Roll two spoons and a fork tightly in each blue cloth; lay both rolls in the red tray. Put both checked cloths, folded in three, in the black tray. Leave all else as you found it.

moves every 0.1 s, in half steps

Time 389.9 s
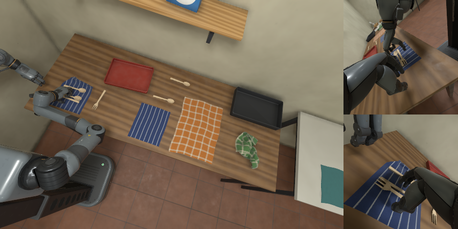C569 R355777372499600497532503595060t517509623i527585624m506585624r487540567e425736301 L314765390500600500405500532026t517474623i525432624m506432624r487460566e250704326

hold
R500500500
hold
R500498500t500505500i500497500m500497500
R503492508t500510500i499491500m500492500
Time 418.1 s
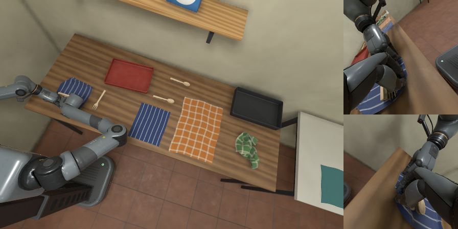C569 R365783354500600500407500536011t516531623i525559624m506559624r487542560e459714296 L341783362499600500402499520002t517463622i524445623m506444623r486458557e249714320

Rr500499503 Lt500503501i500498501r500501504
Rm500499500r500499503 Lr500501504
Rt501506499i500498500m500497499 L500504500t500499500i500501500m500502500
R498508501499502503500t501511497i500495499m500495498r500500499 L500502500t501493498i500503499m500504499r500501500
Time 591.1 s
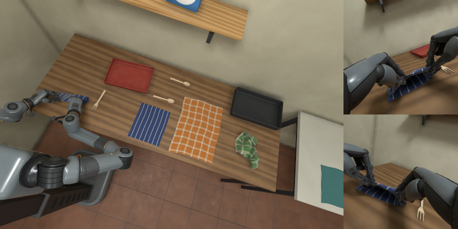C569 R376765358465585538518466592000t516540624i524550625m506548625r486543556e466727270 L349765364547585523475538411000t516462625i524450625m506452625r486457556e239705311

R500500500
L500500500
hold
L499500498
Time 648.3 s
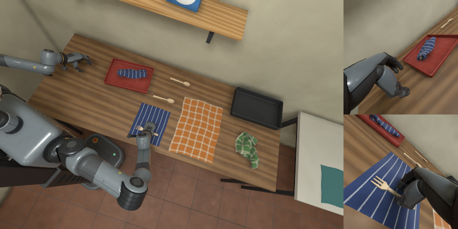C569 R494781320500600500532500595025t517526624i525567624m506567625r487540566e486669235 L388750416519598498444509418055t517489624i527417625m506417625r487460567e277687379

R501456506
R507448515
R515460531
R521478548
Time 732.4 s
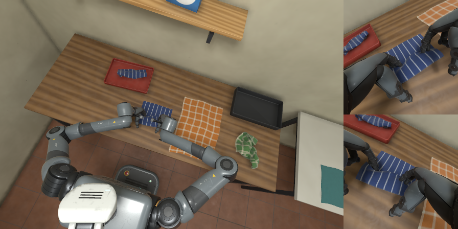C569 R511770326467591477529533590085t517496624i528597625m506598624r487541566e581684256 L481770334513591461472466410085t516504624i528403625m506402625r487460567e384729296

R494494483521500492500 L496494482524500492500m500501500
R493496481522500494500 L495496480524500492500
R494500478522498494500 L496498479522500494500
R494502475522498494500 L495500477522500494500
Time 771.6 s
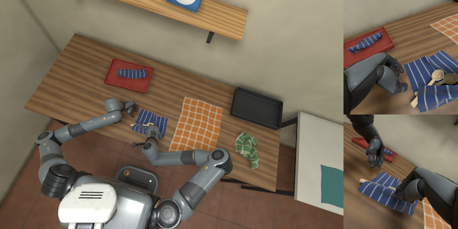C569 R497764314490597523526480595000t516538625i524550625m506550625r486542556e575682264 L470770346526591467474474407030t517476623i526430624m506430624r487460567e374728289

R493504466515500498500
R493508466516500499500
R494510471516498499500e493528504
R495514473513498499500
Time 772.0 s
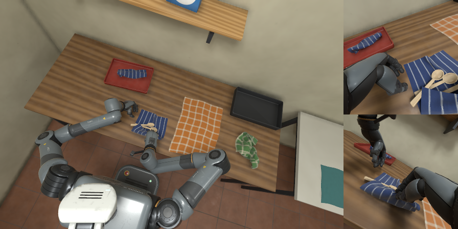C569 R496766309490594533525470592000t516538625i524550625m506550625r486542556e575688264 L470770346526591467474474407030t517476623i526430624m506430624r487460567e374728289

R495516473513500499500e496542498
R495516473513500499500e500554488
R494516471513500499500e496552490
R495518473513500499500e497552488
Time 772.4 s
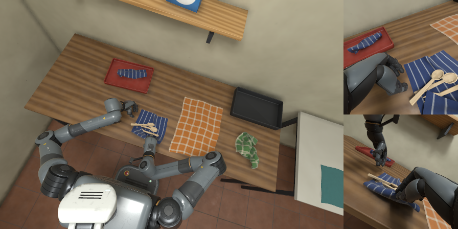C569 R495769302491590543525460588000t516538625i524550625m506550625r486542556e574698263 L470771346526591467474474407030t517476623i526430624m506430624r487460567e374728289

R494520475513498499500e499556479
R495522477512498497500e500554477
R496522479510500496500e499552475
R496522479508500497500e495544480
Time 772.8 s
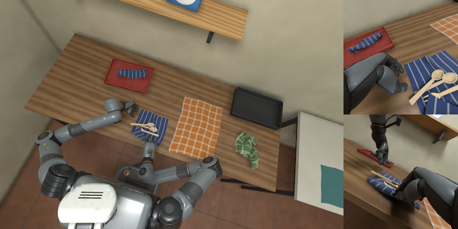C569 R494774298493586550523452585000t515538625i524550625m506550625r486542556e574709258 L470770346526591467474474407030t517476623i526430624m506430624r487460567e374728289

R495522480508500497500e495542480
R494520483506500499500e495538480
R498518485506500499500e497532480
R498512489504500500500e498524482
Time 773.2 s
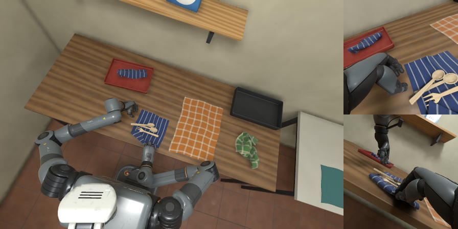C569 R493778294494584555522448582000t515538625i524550625m506550625r486542556e573717254 L470771346526591467474474407030t517476623i526430624m506430624r487460567e374728289

R499508494e499518484
R500504496
hold
hold
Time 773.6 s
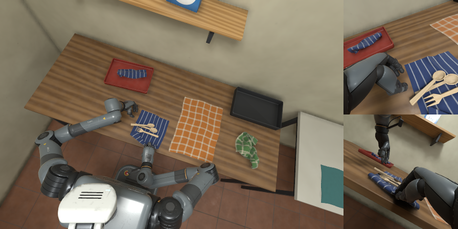C569 R493778293494583555522448582000t515538625i524550625m506550625r486542556e573719252 L470770346526591467474474407030t517476623i526430624m506430624r487460567e374728289

R500500500502500499500
hold
hold
L500500493t500498500i500501500m500502500
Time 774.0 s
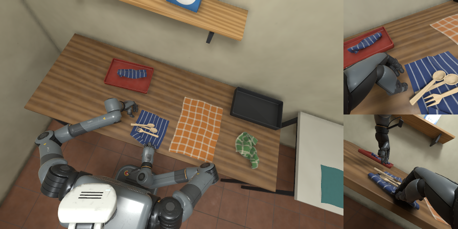C569 R493778293494583556522447582000t515538625i524550625m506550625r486542556e573720252 L470770346526591467474474407030t517476623i526430624m506430624r487460567e374728289

L503500486499502503500t500497500i500503500m500504500
L505498478499504506500
L508496471499504506500i500503500
L507498470497504507500t500498500i500499501r500500499
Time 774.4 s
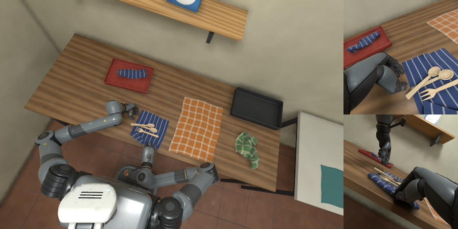C569 R493778293494583556522447582000t515538625i524550625m506550625r486542556e573720252 L470770342523591466473472408024t517473623i525433624m506433624r487460567e374728289

L506498468497506507500t500499500i500500501r500499500
L506498468497506507500t500499500m500501500
L505498471497506507500t500495499i500503499m500503499r500500498
L507498470497506507500t499500500i500502499m500500501r500501500
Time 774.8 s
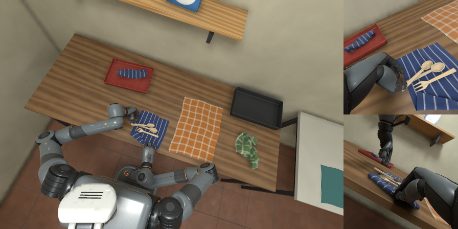C569 R492778293494583556522447582000t515538625i524550625m506550625r486542556e573720252 L472770334516591463470469410019t517470623i525434624m506435624r487460566e375728289

L506498468496504505500i500501500m500499501
L506498468496504505500t500502501r500500501
L505498471497506507500
L507498470497506507500
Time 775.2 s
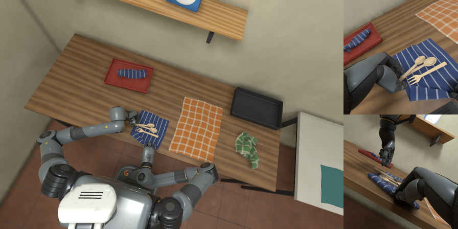C569 R492778293494583556522447582000t515538625i524550625m506550625r486542556e573720252 L473769328512591461469466411022t517472624i525434625m506434625r487460566e375728290

L507498470495506508500
L507502470497506507500
L510506470496506505500
L510510470496508505500
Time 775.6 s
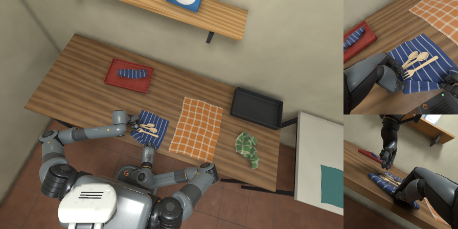C569 R493778293494583556522447582000t515538625i524550625m506550625r486542556e573720252 L474770322506590458467462414022t517472624i525434625m506434625r487460566e377729290

L509510473498508504500
L509512473498508504500
L509514473498508504500
L508514474498506504500
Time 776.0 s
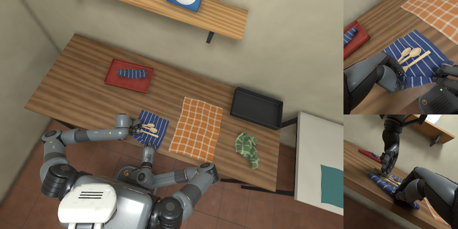C569 R493778293494583556522447582000t515538625i524550625m506550625r486542556e573720252 L476773315500590456462459417022t517472624i525434625m506434625r487460566e379730291

L507518477497506502500
L504524483498504501500
L500526488
L495524484
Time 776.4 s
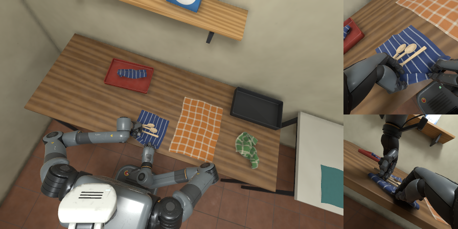C569 R493778293494583555522447582000t515538625i524550625m506550625r486542556e573720252 L476778311498589455461458418022t517472624i525434625m506434625r487460566e380732289

L492518479
L488508477
L484502475
L483498473
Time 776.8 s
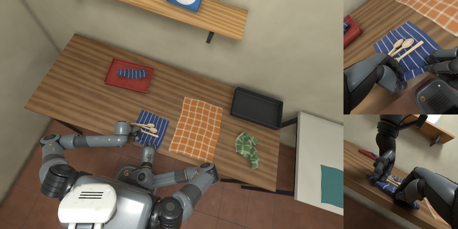C569 R493778293494583556522447582000t515538625i524550625m506550625r486542556e573720252 L474780306498589455461458418022t517472624i525434625m506434625r487460566e376733286

L485496472499500498500
L484492475499498498500e478490488
L485486476498498497500
L488480481502496496500
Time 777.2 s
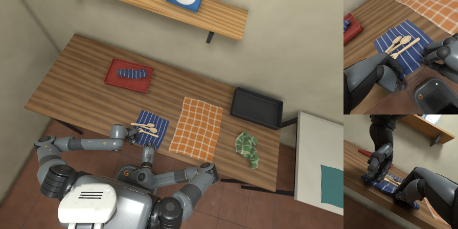C569 R493778293494583556522447582000t515538625i524550625m506550625r486542556e573720252 L470777301500589455461458418022t517472624i525434625m506434625r487460566e372731283

L491474489508494495500
L492470495514492496500
L494468499517494497500e494514475
L498470504518494496500e521564431
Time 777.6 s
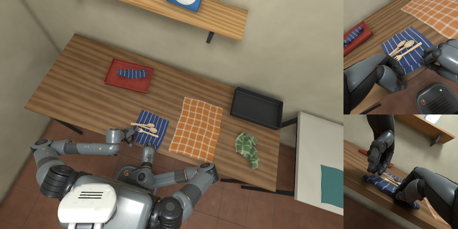C569 R492778293494583555522447582000t515538625i524550625m506550625r486542556e573720252 L469771301505594465464469412022t517472624i525434625m506434625r487460566e369731279

L499476510518490498500e548594402
L502486518513488502500e548568437
L506494525509490504500e533528489
L510500531509490504500
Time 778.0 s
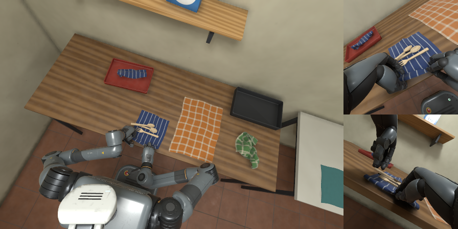C569 R493778293494583556522447582000t515538625i524550625m506550625r486542556e573720252 L470768305507596474471477407022t517472624i525434625m506434625r487460566e377744267

L512502530509490504500
L512502528509490504500
L511500526509490504500
L512500528509490504500
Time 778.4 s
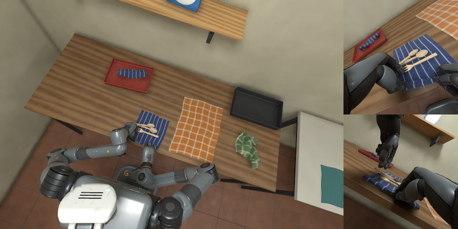C569 R493778293494583556522447582000t515538625i524550625m506550625r486542556e573720252 L473768311506598481479483404022t517472624i525434625m506434625r487460566e381746270

L512500528509492504500
L511502529508490505500
L511502529508490505500
L512500528509490504500
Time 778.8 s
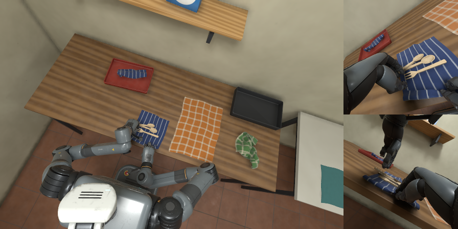C569 R493778293494583556522447582000t515538625i524550625m506550625r486542556e573720252 L475769318504599488486489402022t517472624i525434625m506434625r487460566e386746274

L512500528509490504500
L512502528509492504500
L512500528509492504500
L511500526508490502500
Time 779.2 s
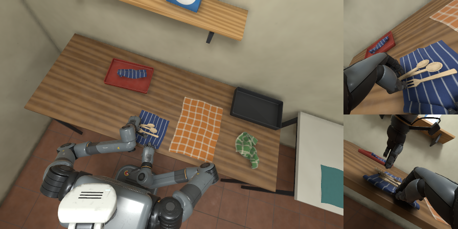C569 R493778293494583556522447582000t515538625i524550625m506550625r486542556e573720252 L478769323502600494492494400022t517472624i525434625m506434625r487460566e391747278

L511502526508490502500
L510508524507492503500
L509512523507494503500
L507518515504496502500
